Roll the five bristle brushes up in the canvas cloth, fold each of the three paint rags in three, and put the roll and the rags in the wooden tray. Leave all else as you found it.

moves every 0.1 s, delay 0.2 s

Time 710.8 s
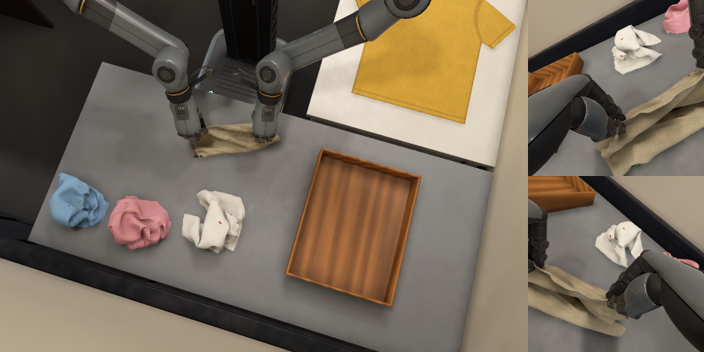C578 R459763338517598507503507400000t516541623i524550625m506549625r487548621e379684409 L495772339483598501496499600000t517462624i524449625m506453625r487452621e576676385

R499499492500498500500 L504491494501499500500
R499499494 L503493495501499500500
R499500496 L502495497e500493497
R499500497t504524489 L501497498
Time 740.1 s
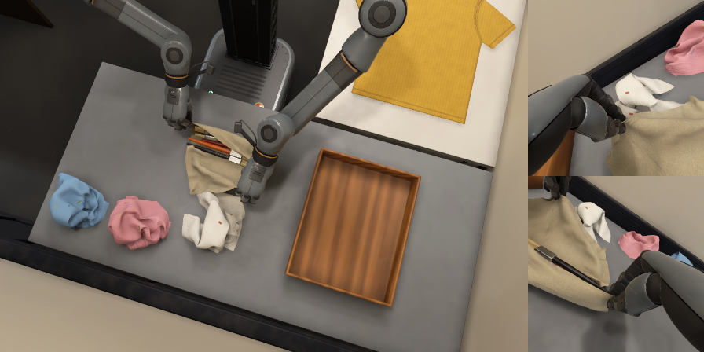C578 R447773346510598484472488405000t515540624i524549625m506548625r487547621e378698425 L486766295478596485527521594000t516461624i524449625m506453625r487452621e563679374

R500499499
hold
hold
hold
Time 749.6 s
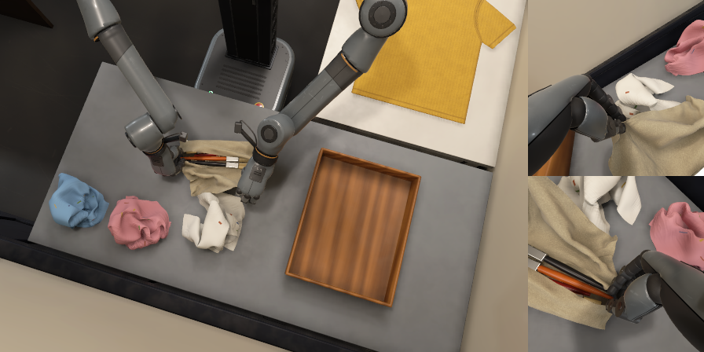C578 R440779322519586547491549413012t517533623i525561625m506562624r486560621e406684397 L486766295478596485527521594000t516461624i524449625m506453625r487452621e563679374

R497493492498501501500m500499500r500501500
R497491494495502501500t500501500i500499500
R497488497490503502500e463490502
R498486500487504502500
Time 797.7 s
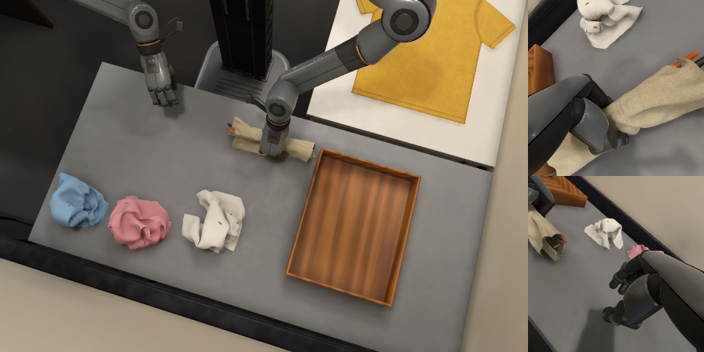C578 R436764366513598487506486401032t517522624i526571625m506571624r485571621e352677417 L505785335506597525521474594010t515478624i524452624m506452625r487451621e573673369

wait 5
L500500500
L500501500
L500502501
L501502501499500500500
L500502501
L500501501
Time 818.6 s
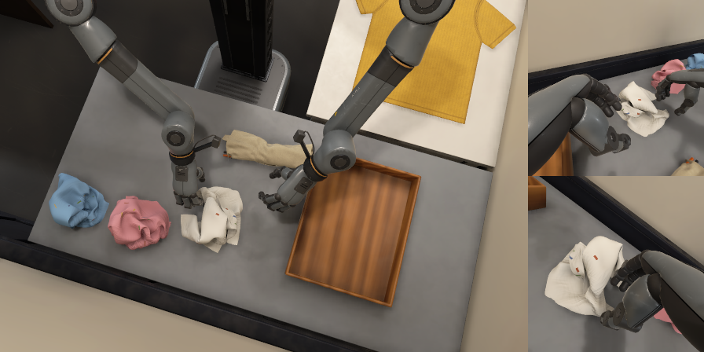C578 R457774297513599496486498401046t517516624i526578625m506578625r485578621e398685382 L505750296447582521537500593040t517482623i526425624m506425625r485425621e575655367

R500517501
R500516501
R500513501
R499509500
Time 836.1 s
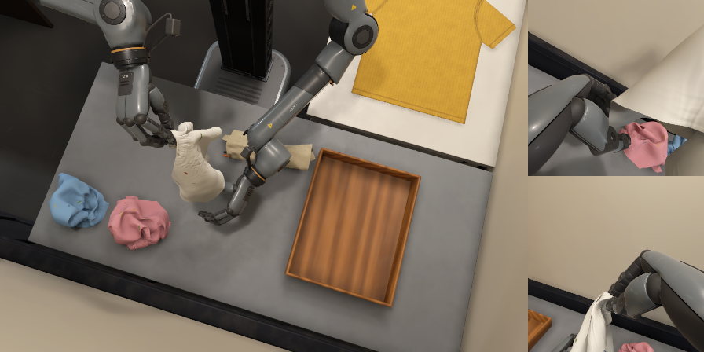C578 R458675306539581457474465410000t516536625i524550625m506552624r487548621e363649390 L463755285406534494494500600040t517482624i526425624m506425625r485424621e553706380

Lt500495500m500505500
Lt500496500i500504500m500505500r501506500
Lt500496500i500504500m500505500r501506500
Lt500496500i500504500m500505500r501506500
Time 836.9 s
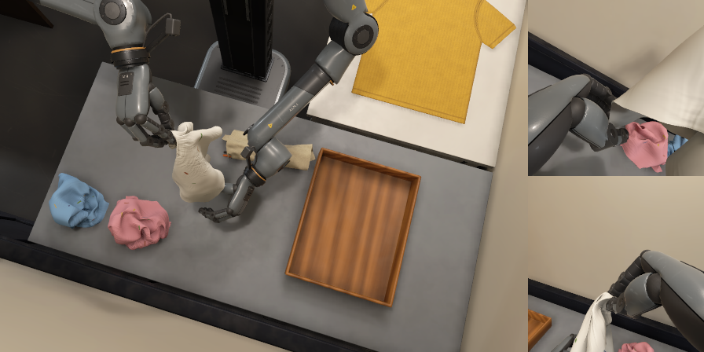C578 R458675306539581457474465410000t516536625i524551625m506552624r487548621e363649390 L463755285406534494494500600021t517473624i525434624m506436625r486438621e553706380

Lt500495500i500504500m500505500r501506500
Lt500495500i500504500m500505500
Lt500495500i500504500m500505500r500504500
Lt500495500i500504500m500506500
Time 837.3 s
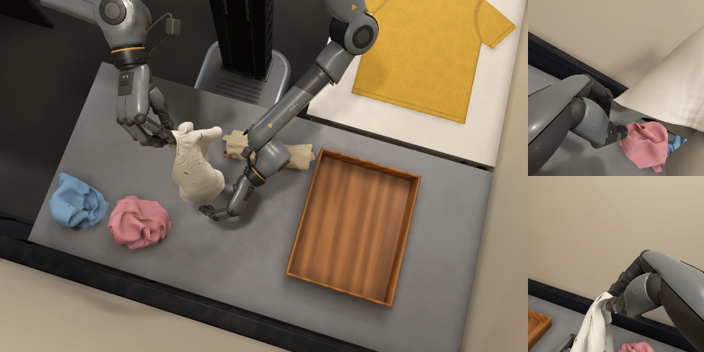C578 R458675306539581457474465410000t516536625i524551625m506552624r487548621e363649390 L463755285406534494494500600010t517467624i525439624m506443625r487445621e553706380

Lt500495500i500504500
Lt500495500i500504500m500506500r500505500
Lt500495500i500505500
Lt500494500i500505500
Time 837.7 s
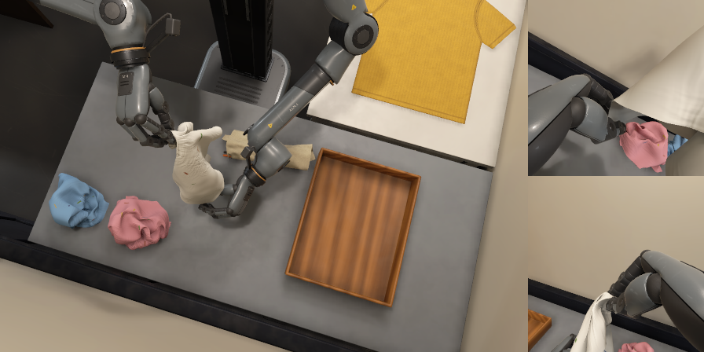C578 R458675306539581457474465410000t516536625i524551625m506552624r487548621e363649390 L463755285406534494494500600000t517462624i524443625m506449625r487448621e553706380

Lt500493500i500505500
Lt500496499i499506499
Lt500490497m500505498
Lt501480493i499511496m500507496
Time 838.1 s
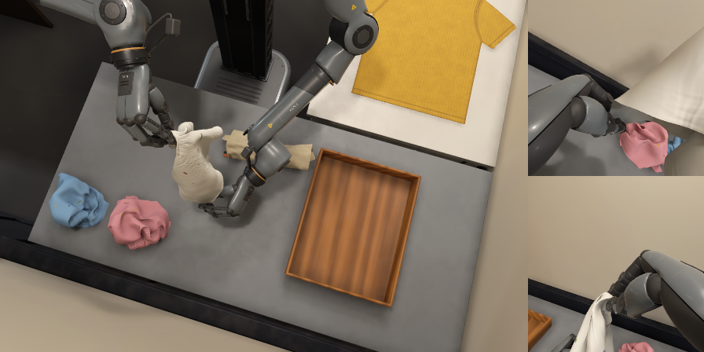C578 R458675306539581457474465410000t516536625i524551625m506552624r487548621e363649390 L463755285406534494494500600000t517460625i524446626m506450626r487453621e553706380

Lt503470488i499516493m500510495
Lt504468486i499517492m500510494
hold
hold
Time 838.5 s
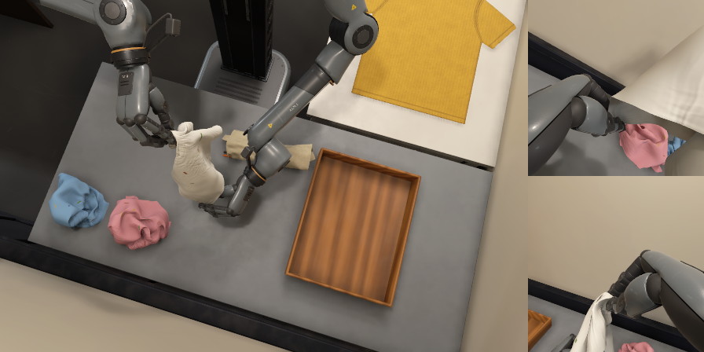C578 R458675306539581457474465410000t516536625i524551625m506552624r487548621e363649390 L463755285406534494494500600000t516458625i524447626m506452625r487453621e553706380

Lt504472487
hold
hold
hold
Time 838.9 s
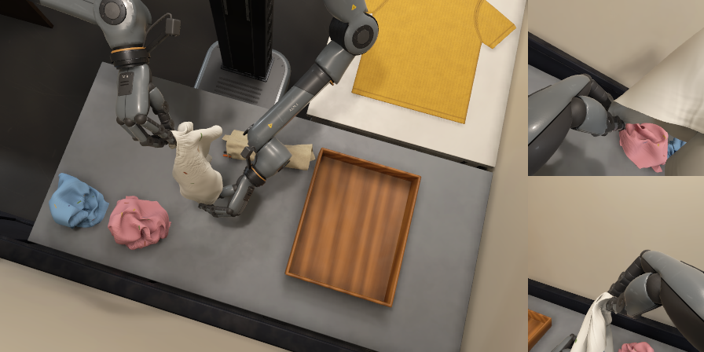C578 R458675306539581457474465410000t516536625i524551625m506552624r487548621e363649390 L463755285406534494494500600000t517457624i524446626m506452625r487453621e553706380

hold
hold
hold
hold
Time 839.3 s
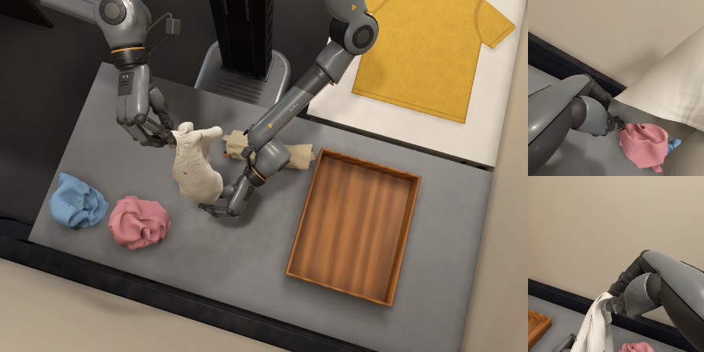C578 R458675306539581457474465410000t516536625i524551625m506552624r487548621e363649390 L463755285406534494494500600000t517456624i524446626m506452625r487453621e553706380

hold
hold
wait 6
R498501501 L503498500500500499500
R495503501500500499500 L507494500499501497500
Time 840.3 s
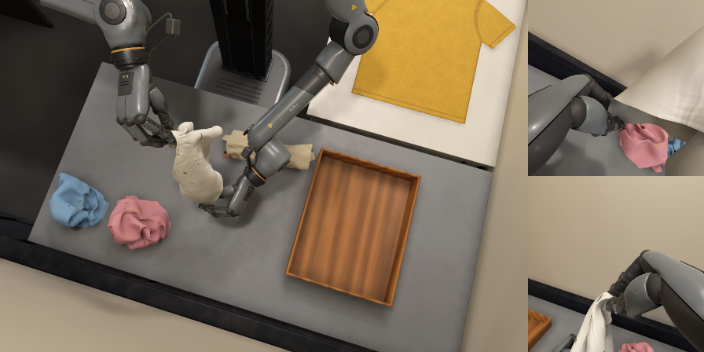C578 R458675306539581457474465410000t516536625i524551625m506552624r487548621e363649390 L463755285406534494494500600000t517456624i524446626m506452625r487453621e553706380

R492505502 L512489499498501495500
R489507504 L517485499498502493500
R487510505500499499500 L521481499497503492500
R485511505 L524478498497503491500
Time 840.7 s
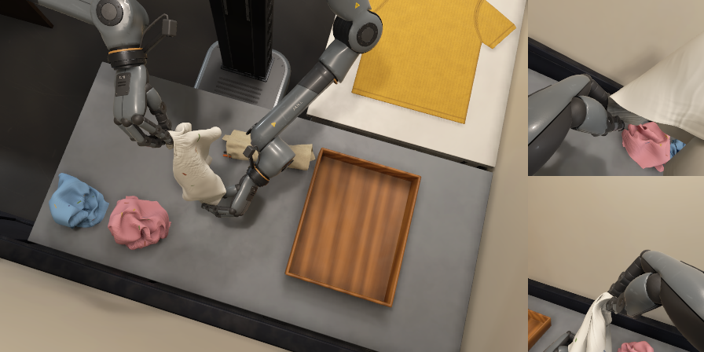C578 R456676307540581457473466410000t516536625i524551625m506552624r487548621e362650392 L466753284408538495495501600000t517456624i524446626m506452625r487453621e556704381

R484513505500500498500 L524477498497503490500
R484513505500500498500 L523476498497503490500
R484515505500499498500e489505516 L521474499496503489500
R485517505500499497500e490506516 L518472501496503489500
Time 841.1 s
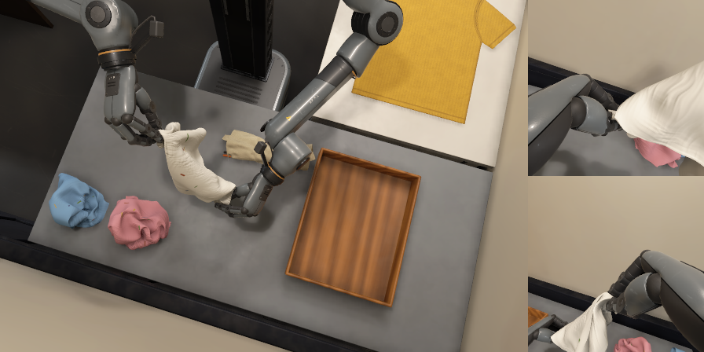C578 R449681309542580457473466410000t516536625i524551625m506552624r487548621e357654397 L477744284414550496499506600000t517456624i524446626m506452625r487453621e566696381

R486519505501499496500e492510515 L514471502496503489500
R486521504502499496500e492510515 L512469503495504488500
R487522504502499496500e493511515 L511467503495504488500
R487523504502499495500e493511516 L510467503495503488500
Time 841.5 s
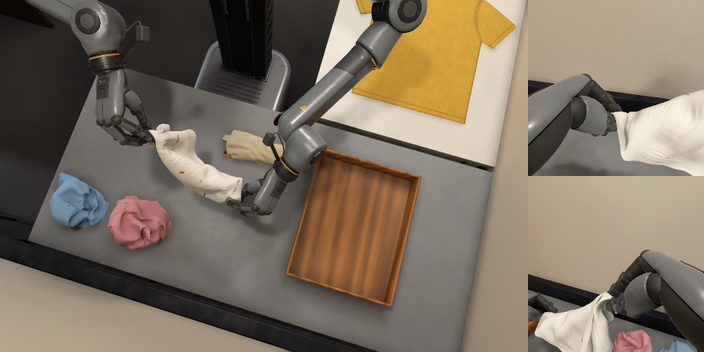C578 R443688311546579458473468409000t516536625i524551625m506552624r487548621e352657404 L485733284423564497505512599000t517456624i524445626m506453624r487453621e574685381

R487523504502498495500 L510468504495503487500
R487523503502499495500 L509468505495503488500
R490524503502499494500 L505468505494503489500
R494526501502500494500 L502470505494503489500
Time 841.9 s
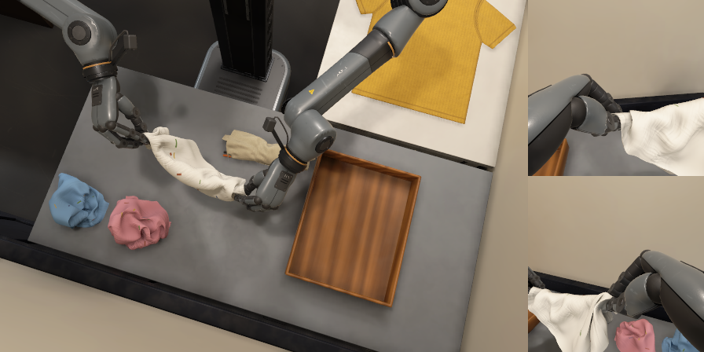C578 R437698312552576462473473408000t516536625i524551625m506552624r487548621e350662411 L491719285437577495513518598000t517455624i524445626m506453624r487453621e580673381

R499528499501500493500 L497471505494502490500
R503530498501501492500e507526505 L493471506493501491500
R505533498502501491500 L489473507493500492500
R507533497502501491500 L487473508493500493500e499494496
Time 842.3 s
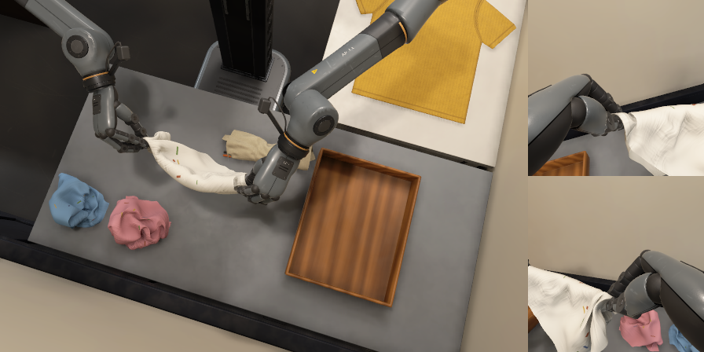C578 R435709312559572464471478407000t516536625i524551625m506552624r487548621e350671416 L492706287450586489520524595000t517455624i524445626m506453624r487453621e583662381

R507533496502502491500 L487473508493500493500e498492494
R508533497502502491500 L488473507493500492500e497494493
R507530497502501492500 L488476507493500493500e496496492
R505525498501501494500 L490481506494500495500e496497493
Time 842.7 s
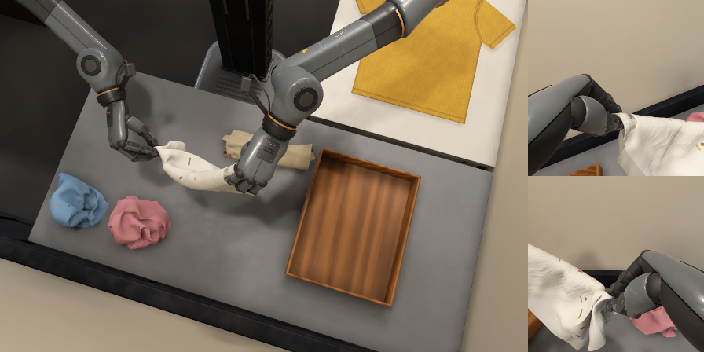C578 R438723311568565465467485407000t516536625i524551625m506552624r487548621e355684417 L487694290461590480523531592000t517455624i524445626m506453624r487453621e583659379

R504518499501501495500 L493486504496500496500e498496495
R503511499500501497500 L496490503498500498500
R501505499 L498495502499500499500
hold
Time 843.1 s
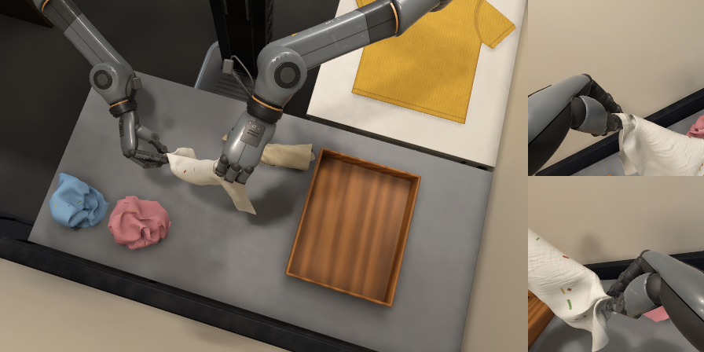C578 R441734310574558466464491407000t516536625i524551625m506552624r487548621e362695420 L483685292469591472526537589000t517455624i524445626m506453624r487453621e582657376

hold
hold
hold
hold
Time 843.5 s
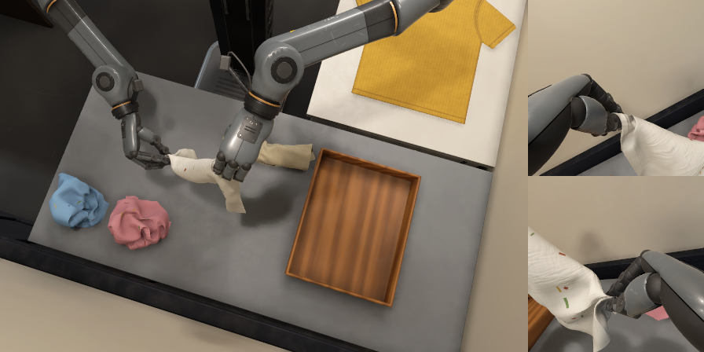C578 R441735309574557465464491407000t516536625i524551625m506552624r487548621e364697421 L483684292470591471526537589000t517455624i524445626m506453624r487453621e581657376

L500500500
hold
hold
hold
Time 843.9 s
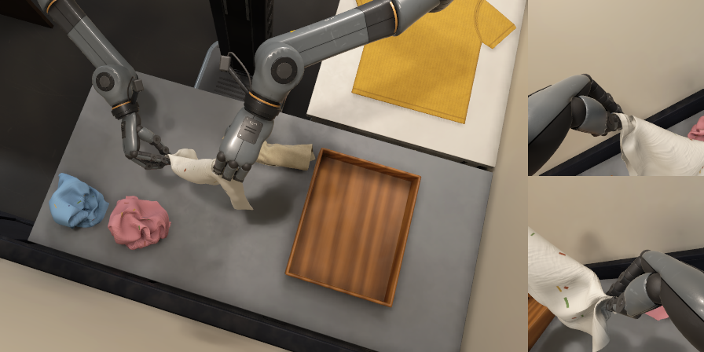C578 R441735310574557465463491407000t516536625i524551625m506552624r487548621e364697421 L483684292470591471526537589000t517455624i524445626m506453624r487453621e581657376

hold
hold
hold
R502501500500500499500t502515495i499493497m500500499r500502500
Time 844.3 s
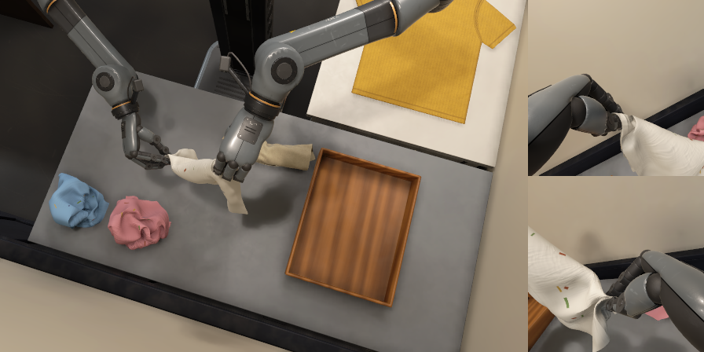C578 R441735310574557465463491407000t516536625i524551625m506552624r487548621e364697421 L483684292470591471526537589000t517455624i524445626m506453624r487453621e581657376

R505503499t501500499i501507501m500511501r499509501
R508505497500500498500t501482500i502523502m500520501r498526501
R511506496t502475499i503532500m500523500r497528501
R511507496500500498500t501477499r498520499
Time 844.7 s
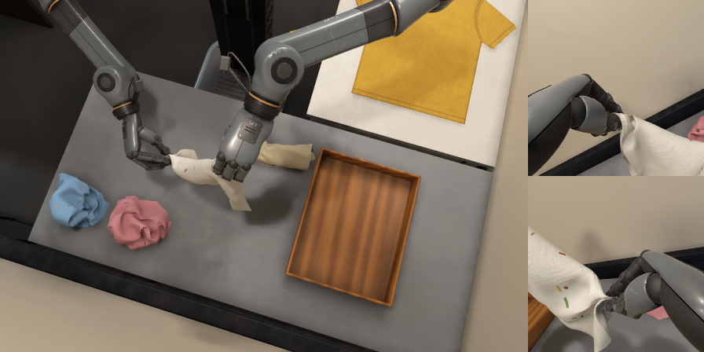C578 R442736309575557465463491407000t515536625i524551625m506553624r487549621e365698421 L483684292470591471526537589000t517455624i524445626m506453624r487453621e581657376

R511507496500500498500m500513500r499510499
R510507497500500498500r499507499
R509505498500500498500
R505503498
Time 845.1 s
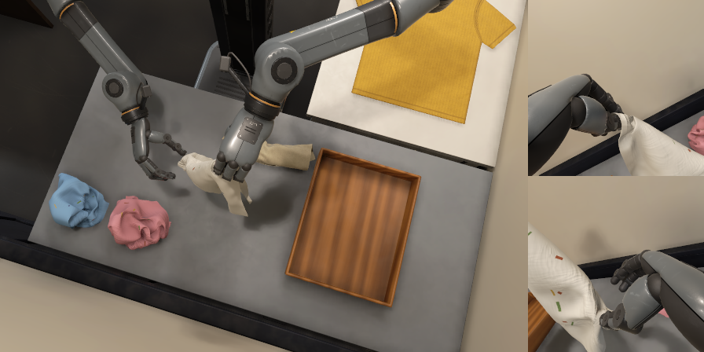C578 R446738308576554465463492407049t517513624i527580625m506577624r485577622e370702420 L483684292470591471526537589000t517455624i524445626m506453624r487453621e581657376

R502501499
hold
R499500501500500499500
R496501504500500498500
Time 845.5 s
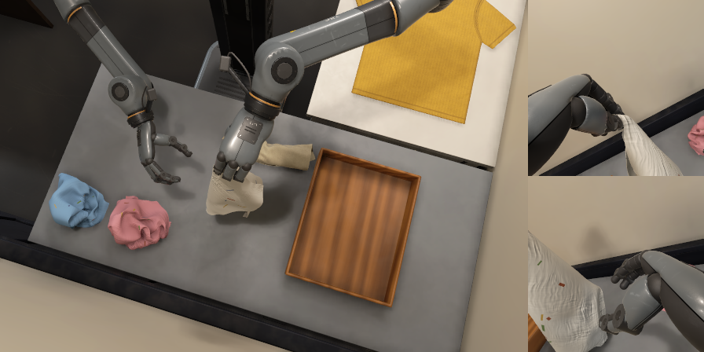C578 R449740307577553465463493407056t517510623i527583625m506583625r484583621e373705420 L483684292470591471526537589000t517455624i524445626m506453624r487453621e581657376

R494502506500500497500
R492502507500499497500
R491502507500500497500
R492503507501500496500
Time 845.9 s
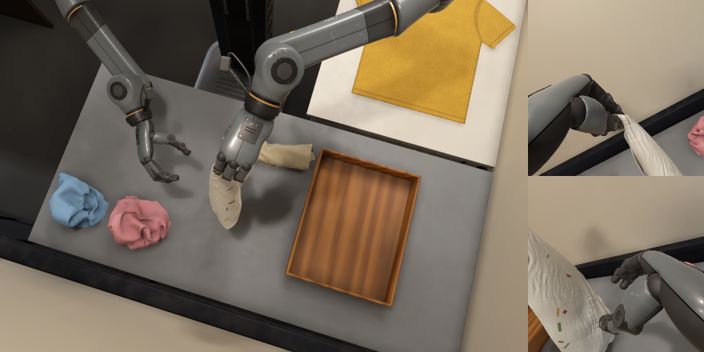C578 R448741308579551465463494407056t517510623i527583625m506583625r484583621e373706422 L483684292470591471526537589000t517455624i524445626m506453624r487453621e581657376

R492503506501500496500
R492503507500500496500
R492503507500500496500
R493502507500500496500
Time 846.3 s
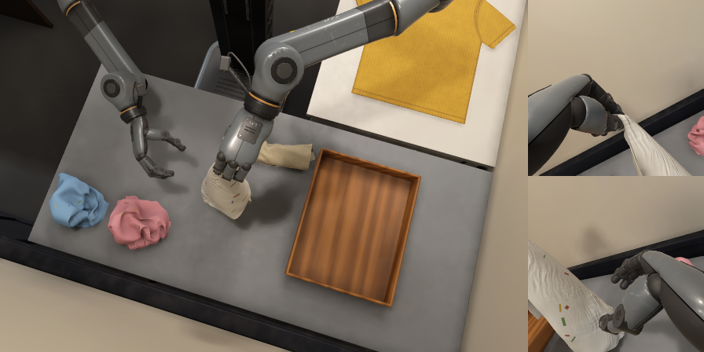C578 R444741311582547466463497407056t517510623i527583625m506583625r484583621e372707427 L483684292470591471526537589000t517455624i524445626m506453624r487453621e581657376

R493502507500500496500
R494502505
R496501503500500498500
R498500501
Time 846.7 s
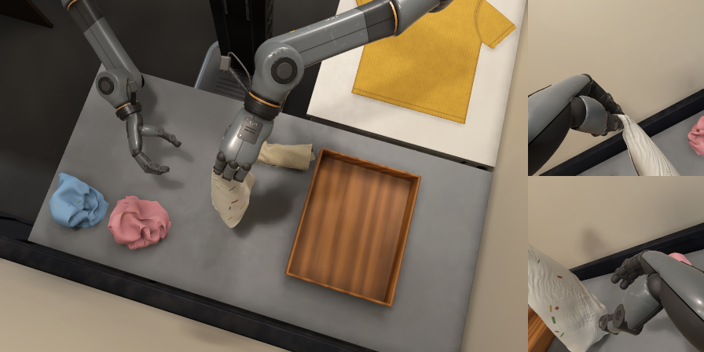C578 R441742314584542466463499407056t517510623i527583625m506583625r484583621e373709432 L483684292470591471526537589000t517455624i524445626m506453624r487453621e581657376

hold
hold
hold
hold
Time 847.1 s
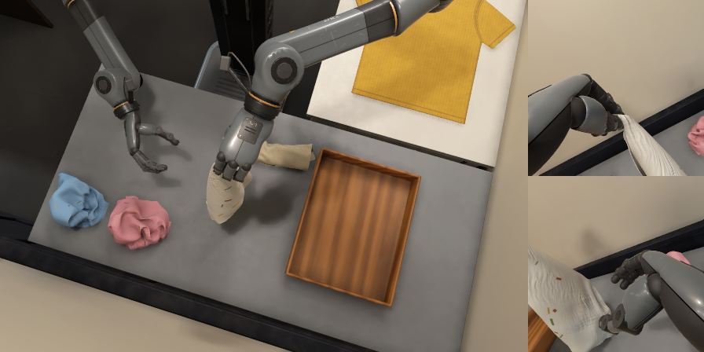C578 R440743314585540466463500407056t517510623i527583625m506583625r484583621e373709433 L483684292470591471526537589000t517455624i524445626m506453624r487453621e581657376

hold
hold
hold
hold
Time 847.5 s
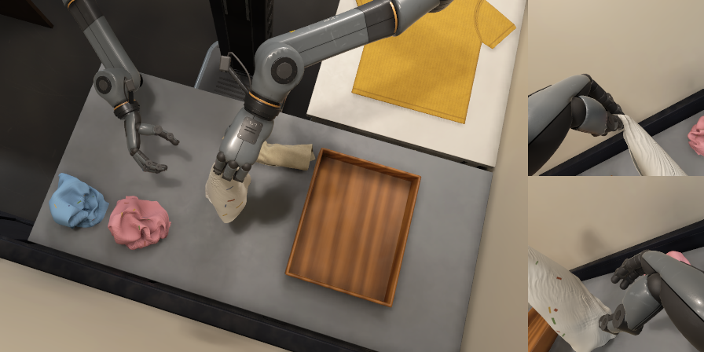C578 R440743314585540466463500407056t517510623i527583625m506583625r484583621e373709433 L483684292470591471526537589000t517455624i524445626m506453624r487453621e581657376

hold
hold
hold
hold
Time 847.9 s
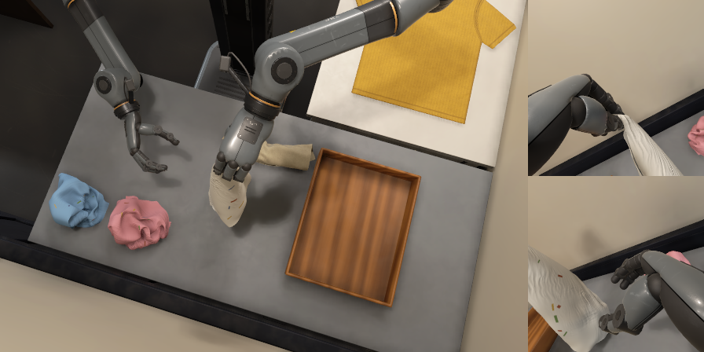C578 R440743314585540466463500407056t517510623i527583625m506583625r484583621e373709433 L483684292470591471526537589000t517455624i524445626m506453624r487453621e581657376

hold
hold
hold
hold
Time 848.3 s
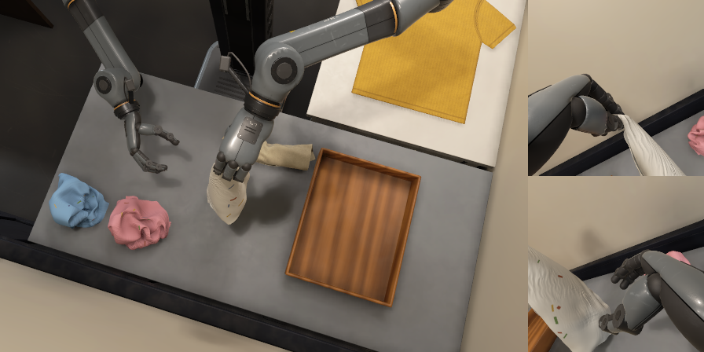C578 R440743314585540466463500407056t517510623i527583625m506583625r484583621e373709433 L483684292470591471526537589000t517455624i524445626m506453624r487453621e581657376

hold
hold
hold
hold
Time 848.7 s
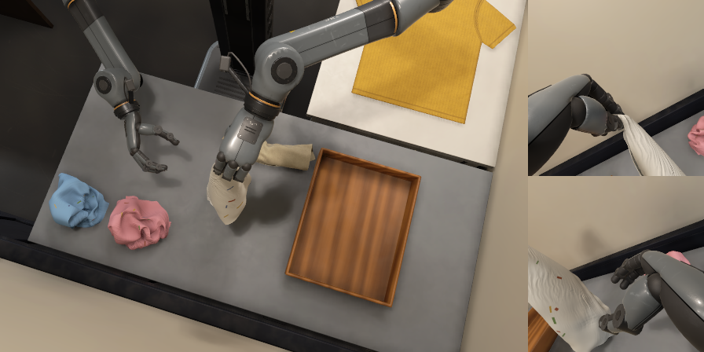C578 R440743314585540466463500407056t517510623i527583625m506583625r484583621e373709433 L483684292470591471526537589000t517455624i524445626m506453624r487453621e581657376

hold
hold
hold
hold
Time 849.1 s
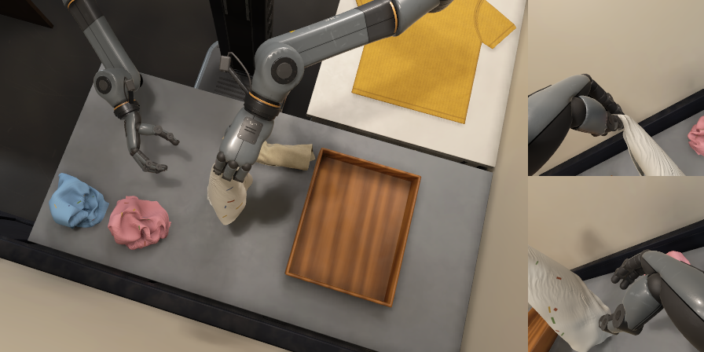C578 R440743314585540466463500407056t517510623i527583625m506583625r484583621e373709433 L483684292470591471526537589000t517455624i524445626m506453624r487453621e581657376

hold
hold
hold
hold
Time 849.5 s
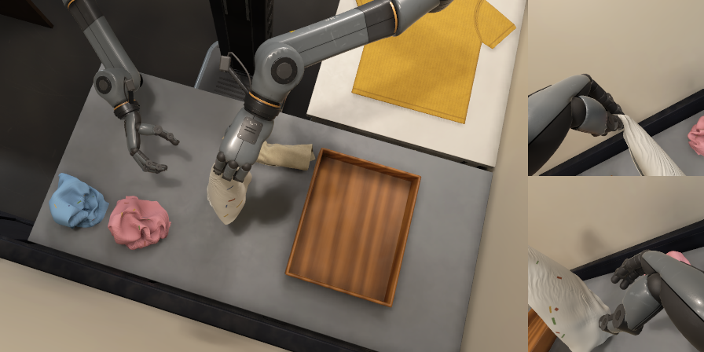C578 R440743314585540466463500407056t517510623i527583625m506583625r484583621e373709433 L483684292470591471526537589000t517455624i524445626m506453624r487453621e581657376

hold
hold
hold
hold
